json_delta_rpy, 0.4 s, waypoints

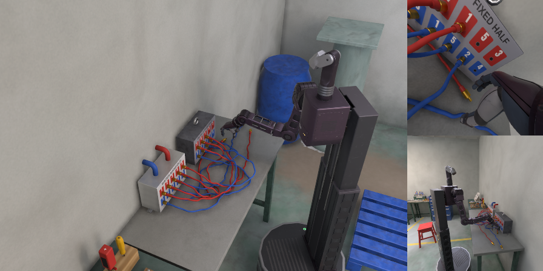R 393 -438 57, -4 -7 -100, 80 -59 1, 57, tips 13 6 104, 20 73 105, 5 77 105, -8 34 55, -18 32 50. Base. Camera 683 1366 1508, -6 -78 -62, -99 10 -3

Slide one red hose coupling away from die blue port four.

{"arm": {"position": {"x": 26.3, "y": -10.0, "z": -2.4}, "rotation": {"roll": -9.6, "pitch": 4.3, "yaw": -10.5}, "grip": 0.44, "thumb": {"thumb_x": -0.1, "thumb_y": 9.7, "thumb_z": 0.1}, "index": {"index_x": 0.0, "index_y": -9.9, "index_z": -0.1}, "middle": {"middle_x": 0.5, "middle_y": -12.2, "middle_z": 0.0}, "ring": {"ring_x": 0.0, "ring_y": 0.1, "ring_z": 0.1}, "little": {"little_x": 0.2, "little_y": 0.1, "little_z": 0.0}}, "base": {"forward": 0.0, "left": -0.1, "turn_left": 0.0}}
